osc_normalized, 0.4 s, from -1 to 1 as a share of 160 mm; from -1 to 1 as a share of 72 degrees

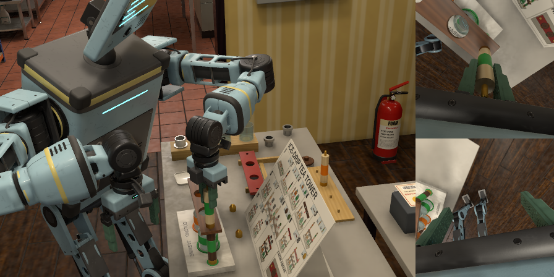R 419 -270 317, 0 0 -100, -10 -100 0, 110. L 416 1 236, 0 0 -100, 97 -24 0, 24. Base. Camera 1149 -885 1055, -55 68 -48, 79 61 -6

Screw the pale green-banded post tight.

[0.000, 0.000, 0.000, 0.000, 0.000, 0.000, -1.00, 0.001, 0.005, -0.001, 0.001, -0.001, -0.614, 0.74, 0.000, 0.000, 0.000]
